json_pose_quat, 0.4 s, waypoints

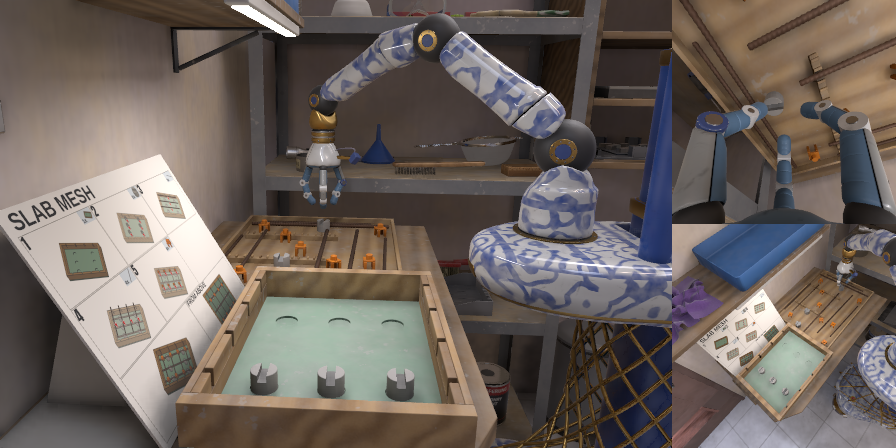R 550 -272 92, 0 1 -100, 82 57 0, 44, tips 0 -30 147, 26 15 146, -26 15 146. Base. Camera 448 1049 390, 5 -96 -26, -100 -5 1
{"arm": {"position": [0.550, -0.272, 0.092], "rotation": [0.003, -0.464, -0.886, -0.003], "gripper": 0.044, "thumb": [0.000, -0.030, 0.147], "index": [0.026, 0.015, 0.146], "middle": [-0.026, 0.015, 0.146]}, "base": [0.000, 0.000, 0.000]}

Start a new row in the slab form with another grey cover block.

{"arm": {"position": [0.552, -0.292, 0.062], "rotation": [-0.002, -0.461, -0.887, -0.003], "gripper": 0.045, "middle": [-0.026, 0.015, 0.147]}}
